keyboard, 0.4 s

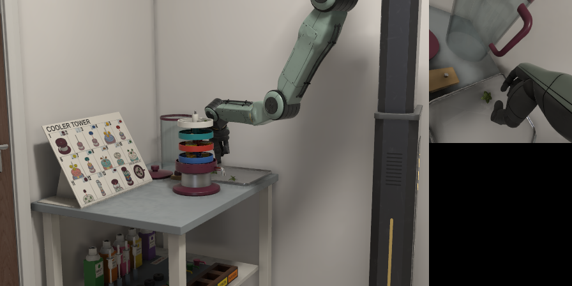R 13 500 2378, 12 99 0, 0 1 100, 16, tips 22 32 129, 23 81 131, 8 52 90, -13 49 80. Camera 548, 0 17 98, 100 1 0

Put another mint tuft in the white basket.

> a3 f6 index 0 1 0
